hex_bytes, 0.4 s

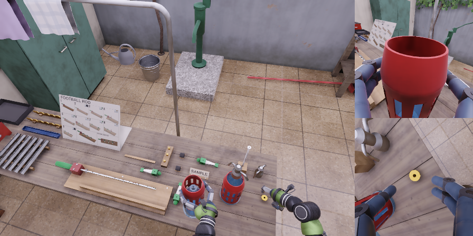R 392 1136 431, -7 93 37, 68 31 -67, 63, tips 0 -40 145, 12 39 147, -12 39 147. L 18 970 414, -39 17 91, 92 0 39, 94, tips 0 56 145, 12 -56 146, -12 -56 146. Base. Camera 1217, -4 76 65, 100 5 0

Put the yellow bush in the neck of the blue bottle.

8008008008008008008058008008008008008008008008005538028818008008005EE800800800800800800800800800800800800
